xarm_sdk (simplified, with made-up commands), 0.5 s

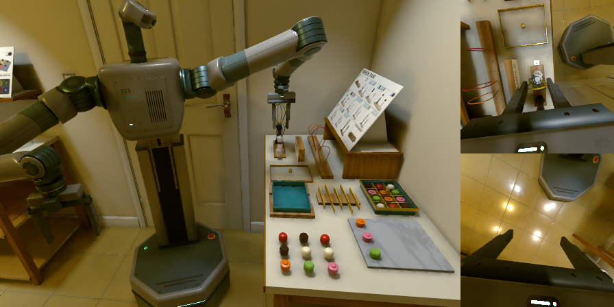R 465 -236 78, 0 0 -100, 0 100 0, 128. L -2 606 162, 8 -2 -100, -25 -97 0, 52. Base. Camera 1152 160 635, -88 14 -45, 18 98 -6
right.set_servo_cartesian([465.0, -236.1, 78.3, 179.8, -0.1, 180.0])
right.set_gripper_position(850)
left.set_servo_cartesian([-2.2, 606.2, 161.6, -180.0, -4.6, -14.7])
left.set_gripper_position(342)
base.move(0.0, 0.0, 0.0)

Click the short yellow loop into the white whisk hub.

right.set_servo_cartesian([465.2, -236.4, 78.1, 179.8, 0.0, 180.0])
left.set_servo_cartesian([-1.9, 605.8, 147.9, -179.9, -4.6, -14.7])
left.set_gripper_position(276)
base.move(0.0, 0.1, 0.0)
